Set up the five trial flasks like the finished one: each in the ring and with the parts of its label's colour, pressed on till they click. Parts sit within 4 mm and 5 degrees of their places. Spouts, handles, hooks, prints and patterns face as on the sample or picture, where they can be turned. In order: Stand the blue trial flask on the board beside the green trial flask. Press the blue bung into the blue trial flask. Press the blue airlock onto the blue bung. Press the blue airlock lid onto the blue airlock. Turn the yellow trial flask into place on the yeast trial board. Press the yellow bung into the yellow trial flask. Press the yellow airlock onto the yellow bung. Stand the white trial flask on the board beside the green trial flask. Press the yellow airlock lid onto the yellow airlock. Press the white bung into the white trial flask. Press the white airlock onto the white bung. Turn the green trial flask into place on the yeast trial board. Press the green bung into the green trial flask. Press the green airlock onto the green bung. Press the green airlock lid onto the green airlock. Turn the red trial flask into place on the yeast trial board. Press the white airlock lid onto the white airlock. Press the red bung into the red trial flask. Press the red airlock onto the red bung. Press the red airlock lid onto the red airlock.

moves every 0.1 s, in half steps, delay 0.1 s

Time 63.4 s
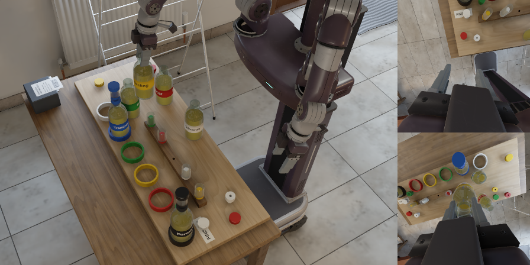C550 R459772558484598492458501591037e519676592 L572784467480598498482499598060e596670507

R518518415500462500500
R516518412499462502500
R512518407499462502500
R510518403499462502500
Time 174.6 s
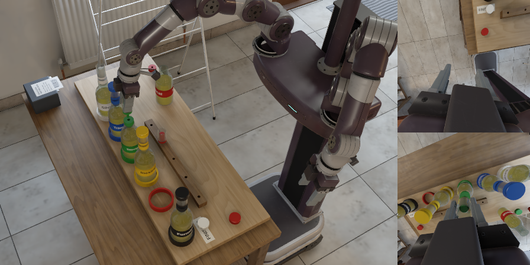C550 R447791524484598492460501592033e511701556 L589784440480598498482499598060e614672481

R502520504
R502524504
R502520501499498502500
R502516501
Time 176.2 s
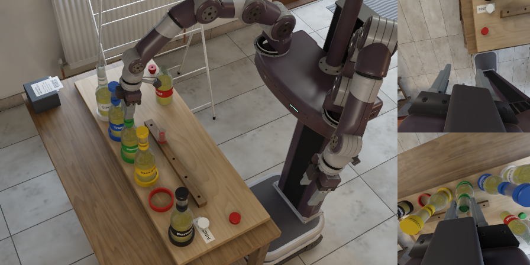C550 R447800524482598492459500591033e508707555 L590784440480598498482499598060e614672481

hold
R501524503
R502510501
R503502502
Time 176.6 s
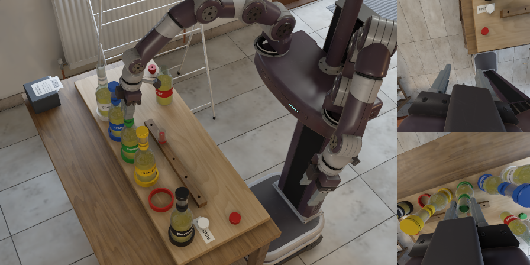C550 R447800524482598492459500591033e508707555 L590784440480598498482499598060e614672481

R503498502499500497527
hold
hold
hold
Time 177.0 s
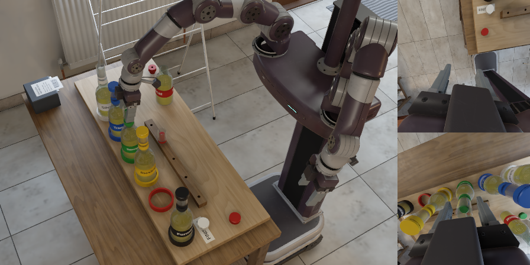C550 R447800524484598492459501591060e509706555 L589784440480598498482499598060e614672481

hold
hold
hold
R502484501
R502466504
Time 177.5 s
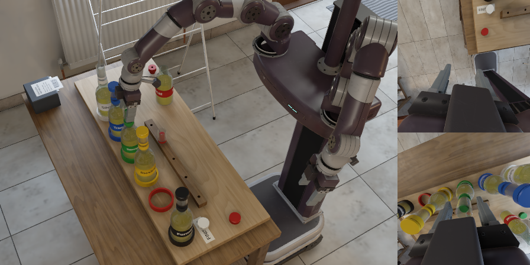C550 R447800524484598492459501591060e509706555 L589784440480598498482499598060e614672481

R509442512500496500500
R519424526500490500500
R535432550500490500500
R549450574501494498500
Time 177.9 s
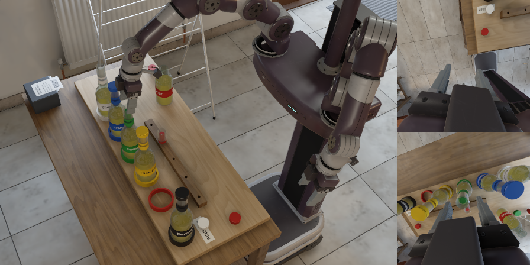C550 R449789526484598491456501590060e513697558 L589784440480598498482499598060e614672481

R557480588501496498500
R558504594
R556518597501502498500
R549522600501504498500
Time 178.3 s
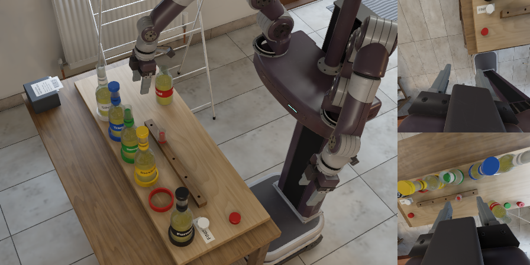C550 R459783544484598490453501588060e521685568 L589784440480598498482499598060e614672481

R543522603501506498500
R537522604503510499500
R531522608502512501500
R522522610500514500500
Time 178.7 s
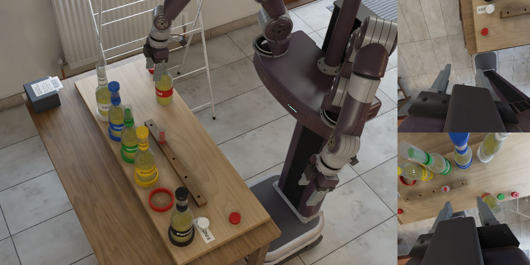C550 R468788565484598491458501591060e525681578 L589784440480598498482499598060e614672481

R514524612501514498500
R507524612503514499500
R498522611503516499500
R492524610503516499500
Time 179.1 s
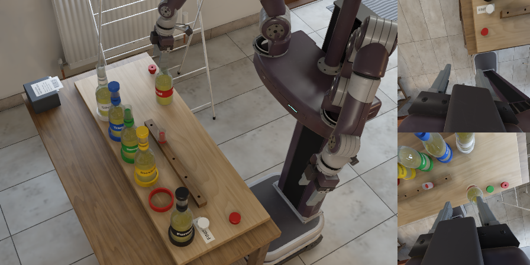C550 R470793589483598493467501594060e524682590 L589784440480598498482499598060e614672481

R489534603502512501500
R487550595502508501500
R488572577
R493590559502498501500
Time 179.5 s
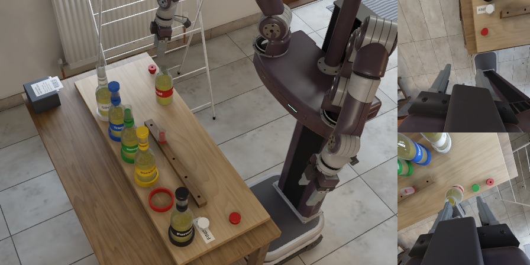C550 R468799609482598494475501597060e519690602 L589784440480598498482499598060e614672481

R496600542502494501500
R496606530502490501500
R498608520502488501500
R502608513502486501500e467590524 Le500502500
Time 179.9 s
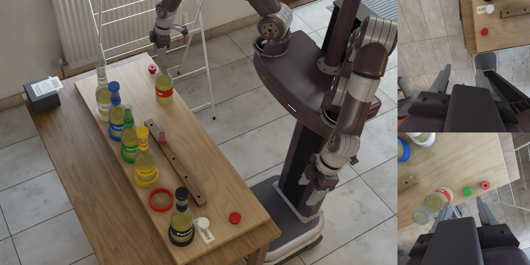C550 R466822621483598494471501596060e511707611 L589784440480598498482499598060e614672481

R502602508502486501500
R502592504501486503500
R503566502
R504540500502496501500
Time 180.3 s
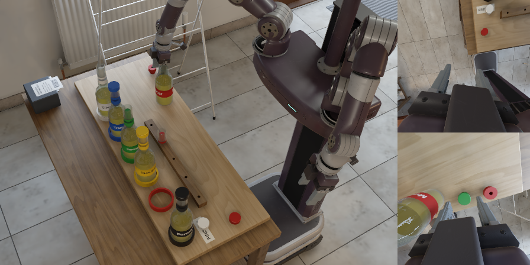C550 R465844623484598492461501592060e505726615 L589784440480598498482499598060e614672481

R503520499
R503508499
hold
hold
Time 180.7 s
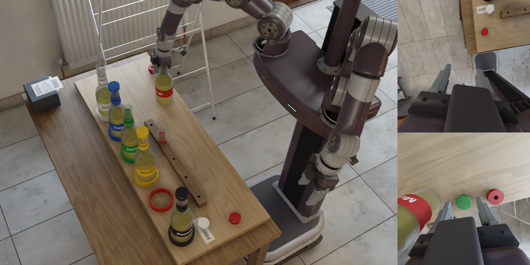C550 R465850623484598493460500592060e504731615 L589784440480598498482499598060e614672481

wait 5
R501498498
hold
hold
hold
R504512498
R505526499
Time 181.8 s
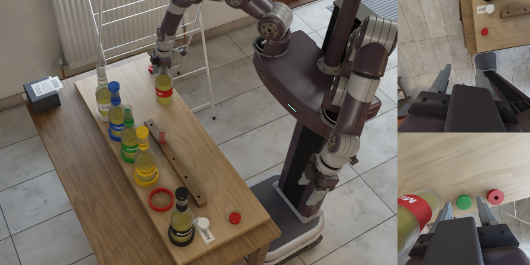C550 R465850623484598493460500592060e504731615 L589784440480598497482499598060e614672481

R505532499
R503526499
R503516499
R502506501
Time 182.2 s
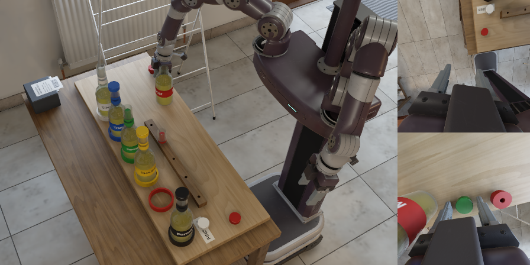C550 R466856623484598493460500592060e504737615 L589784440480598497482499598060e614672481

hold
hold
R501498498500500500460
R501498498500500500460
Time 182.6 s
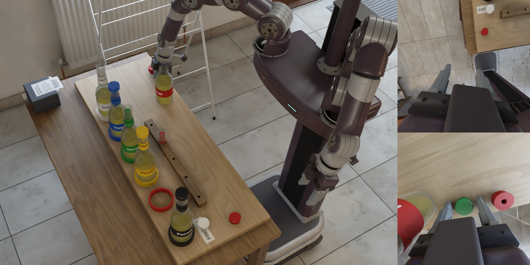C550 R466858623484598493460500592060e504738616 L589784440480598497482499598060e614672481

R503498499500500500460
R502498501499500502490
R502498501499500502490
R503498499500500500490
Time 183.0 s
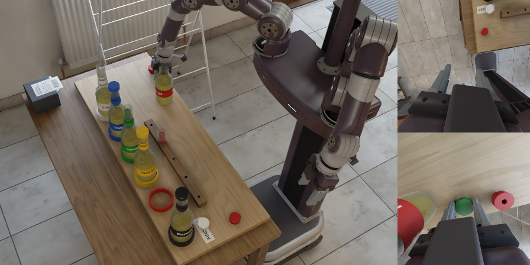C550 R466858623483598493460500592040e504738616 L589784440480598497482499598060e614672481

hold
hold
hold
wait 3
R502482501
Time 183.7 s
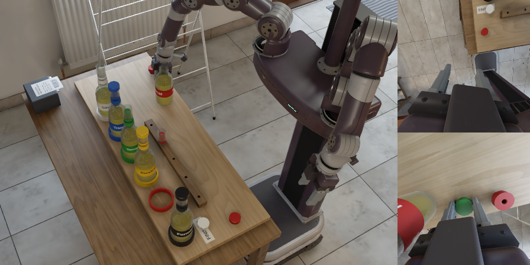C550 R466858623483598493460500592040e504738616 L589784440480598497482499598060e614672481

R502464501500502500500
R504438498500508500500
R503414495500512500500
R504398493500516500500
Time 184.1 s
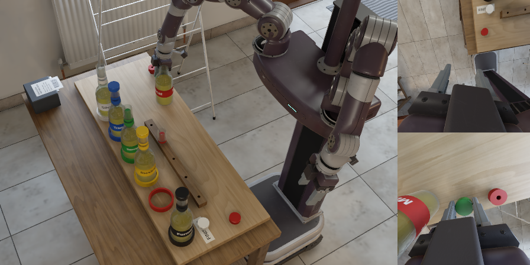C550 R466850623483598493462500593040e505731615 L589784440480598497482499598060e614672481

R505390489498516499500
R506388483498514499500
R507388476499512497500
R509394466499508497500
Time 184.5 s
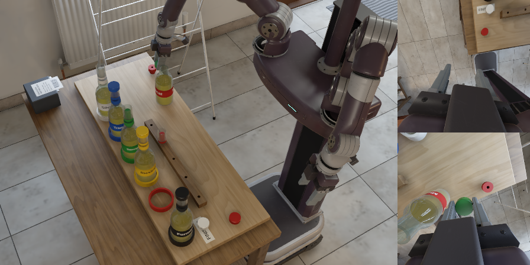C550 R466830621482598495472500596040e509710611 L589784440480598497482499598060e614672481

R510400452500506500500
R514418431500500500500
R518436413498496499500
R516456400498492499500
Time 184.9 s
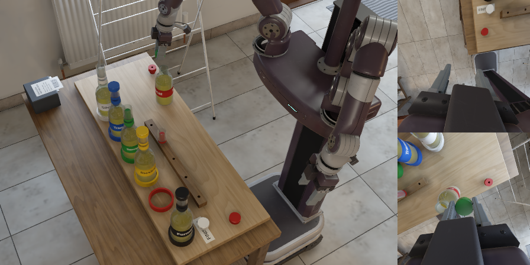C550 R468807610481598496477499597040e516692602 L589784440480598497482499598060e614672481

R514470392498488499500
R508476390498486499500
R502476389498484499500
R493474388498484499500
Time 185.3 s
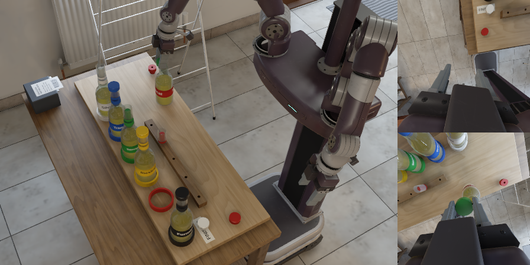C550 R471799588482598495470499595040e521685589 L589784440480598497482499598060e614672481

R484474387498486499500
R478476390498490499500
R469476392497492501500
R460474396497492501500
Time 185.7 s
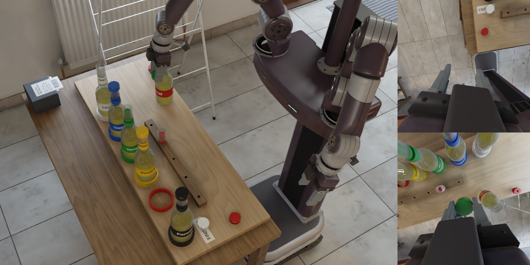C550 R468794564483598493461500592040e521684576 L589784440480598497482499598060e614672481

R455476400
R447476402
R443476405499502502500
R446480411
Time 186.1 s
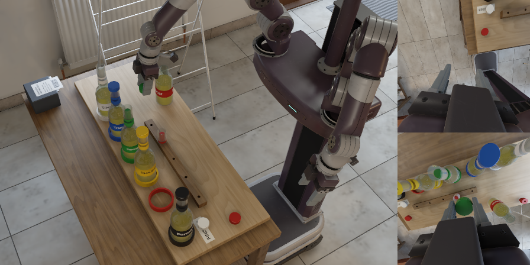C550 R459789542484598492458500591040e518688566 L589784440480598497482499598060e614672481

R451486423499504502500
R466496449
R483504471
R493504489
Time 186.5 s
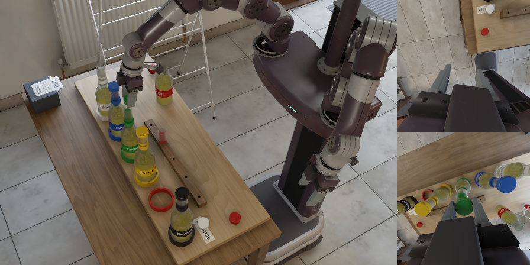C550 R449786526484598493460500592040e513697557 L589784440480598498482499598060e614672481

R498500496
hold
hold
hold
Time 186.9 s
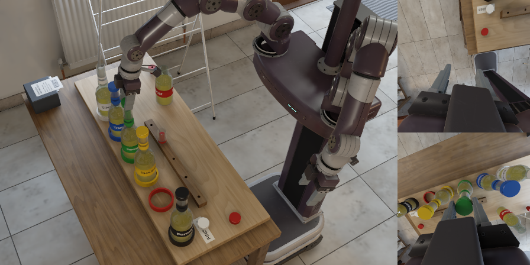C550 R448787524483598492460500592040e512698556 L589784440480598498482499598060e614672481

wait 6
R501498503
hold
hold
hold
R501506503
R501514503497500501500
R501518503
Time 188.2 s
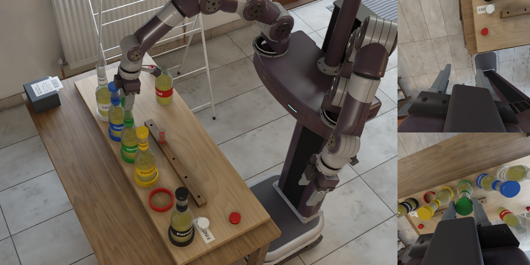C550 R447788524483598492460500592040e512699556 L589784440480598498482499598060e614672481

R501520503
R502518501
R502512501
hold
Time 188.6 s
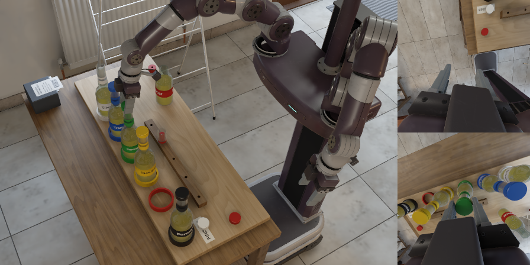C550 R447792524483598491460501592040e511701556 L589784440480598498482499598060e614672481

hold
hold
R502506501
R502512501
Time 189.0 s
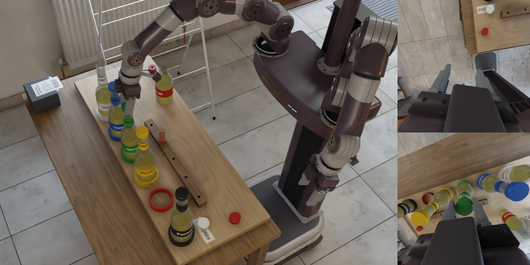C550 R447793524483598491460501592040e511701556 L589784440480598498482499598060e614672481

R502518501
R502526501
R501534503
R501538503
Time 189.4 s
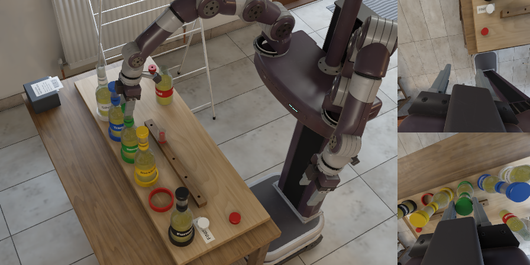C550 R447794524482598491460501592041e510702556 L590784440480598498482499598060e614672481

R501538503
hold
hold
hold
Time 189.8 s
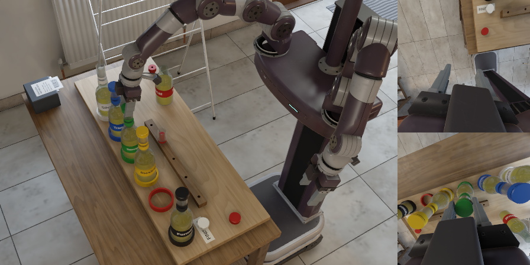C550 R447796524482598491460501592041e510703556 L590784440480598498482499598060e614672481

R503518502
R503508502
R502500504
R503494502
R503488502
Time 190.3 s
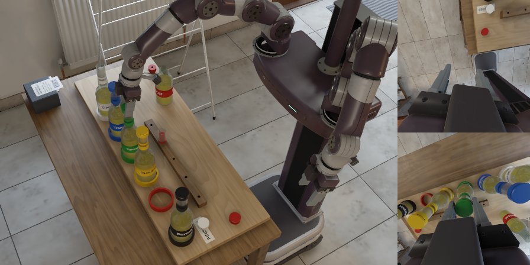C550 R447796524482598491460501592040e510703556 L589784440480598498482499598060e614672481

R503484502
hold
R503486502
hold
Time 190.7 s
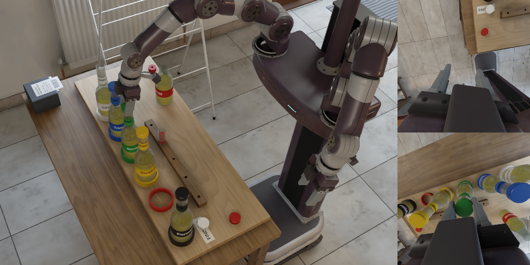C550 R447795524483598491460501592040e510702556 L589784440480598498482499598060e614672481

R502492501
hold
hold
R503498502
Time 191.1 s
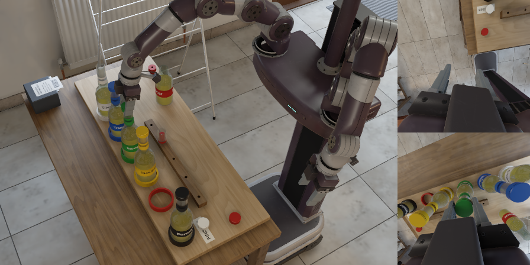C550 R447794524483598491460501592040e510702556 L589784440480598498482499598060e614672481

R503502502
R503502502
R502498501500500500520
hold
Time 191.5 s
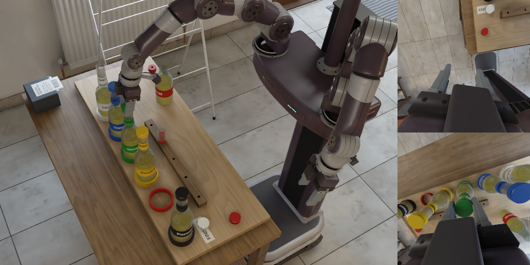C550 R447796524483598491460501592040e510702556 L589784440480598498482499598060e614672481

hold
hold
hold
hold
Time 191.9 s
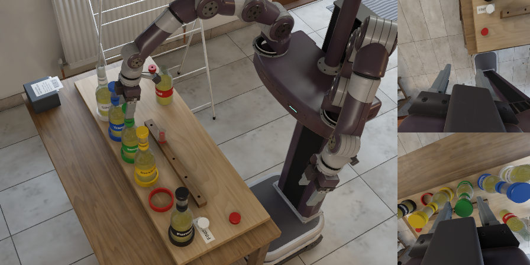C550 R447795524483598491460501592060e510703556 L589784440480598498482499598060e614672481

hold
hold
R503484502500502500500
R506470506500506500500
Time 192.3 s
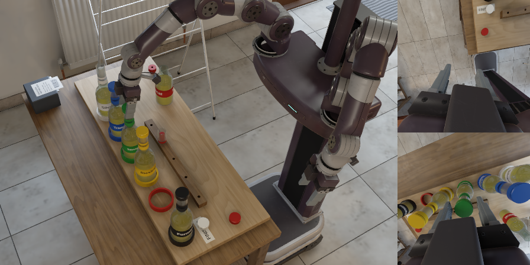C550 R447795524483598491460501592060e510703556 L589784440480598498482499598060e614672481

R521454520500512500500
R538448537500518500500
R559470557500524500500
R575500573500530500500
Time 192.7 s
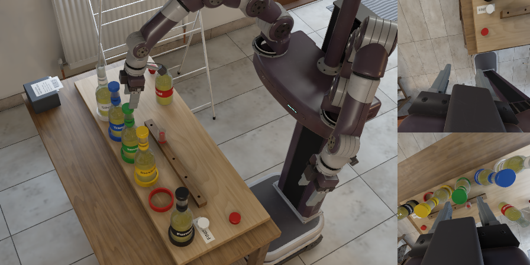C550 R452786529482598493470502595060e515694559 L589784440480598498482499598060e614672481

R577520582501534498500
R570528585501536498500
R558532586501536498500
R549530586501538498500
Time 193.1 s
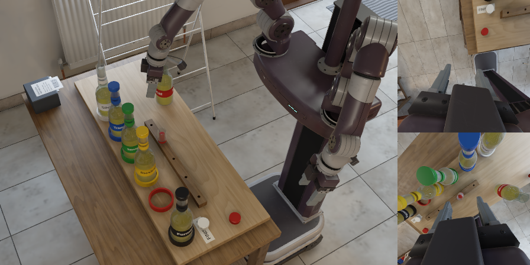C550 R467790547481598497495502600060e523685566 L589784440480598498482499598060e614672481

R536526583501538498500
R527524582501538498500
R520524582501538498500
R512524580501538498500
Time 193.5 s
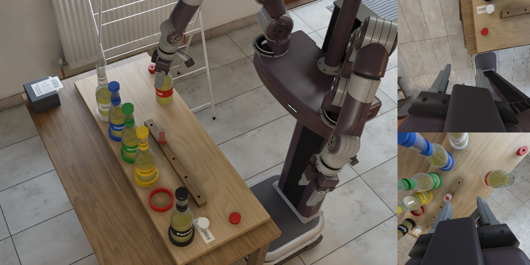C550 R474796565481598502523502597060e524683573 L589784440480598498482499598060e614672481

R506522579500538500500
R501520575500538500500
R497520575503538499500
R494520576503538499500
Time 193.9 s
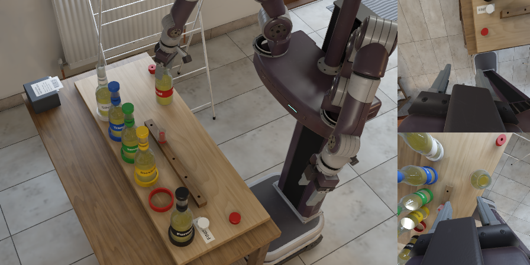C550 R474801581483598507550502587060e522685580 L589784440480598498482499598060e614672481

R493522573500536500500
R495522567500532500500
R497518547502522501500
R498514527502514501500
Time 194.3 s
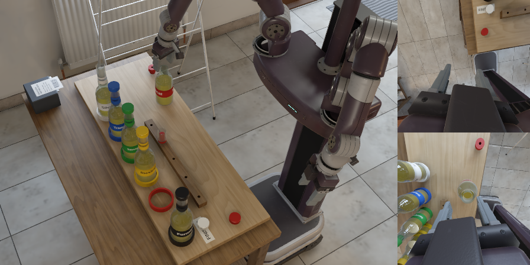C550 R473806596486599510570502572060e518690588 L589784440480598498482499598060e614672481

R499508513
hold
R501498503500502500500
hold
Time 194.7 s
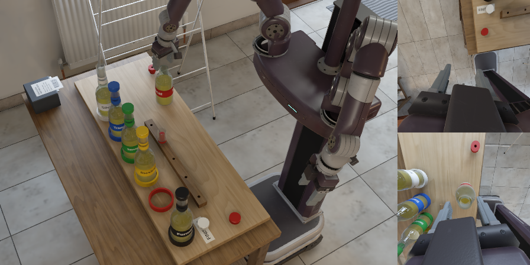C550 R472808598487598511573502569060e516692590 L589784440480598498482499598060e614672481

hold
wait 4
R503500499
hold
hold
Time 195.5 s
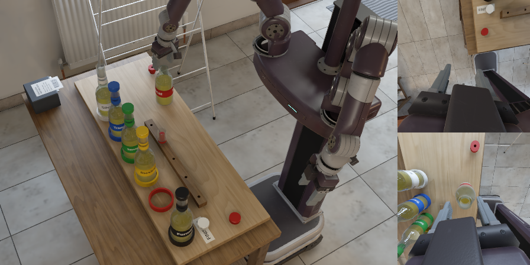C550 R472808598487598511573502568060e516692590 L589784440480598498482499598060e614672481

hold
R503506499502500501500
R504516500503498499500
R504530500
R502540501
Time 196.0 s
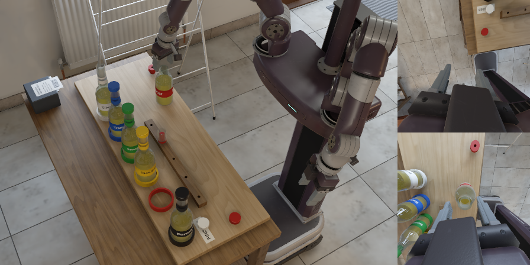C550 R473810598487598512573501569060e515693589 L589784440480598498482499598060e614672481

R502534501
R503522502
R502510501
R503502499
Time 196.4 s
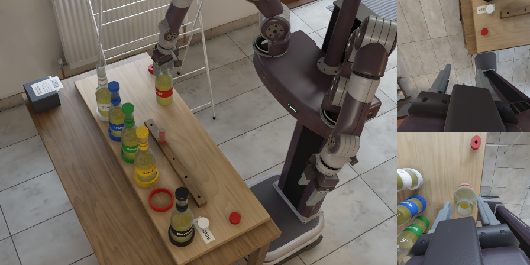C550 R473817598487598512573501569060e512699589 L589784440480598498482499598060e614672481

R503500499
hold
hold
R502498501500500500460
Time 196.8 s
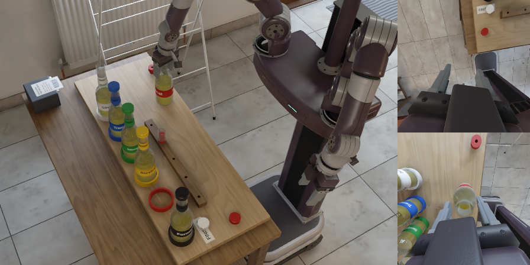C550 R473818598487598512573501569060e512700589 L589784440480598498482499598060e614672481

R502498501500500500460
R502498501500500500460
R502498501500500500490
R502498501500500500490
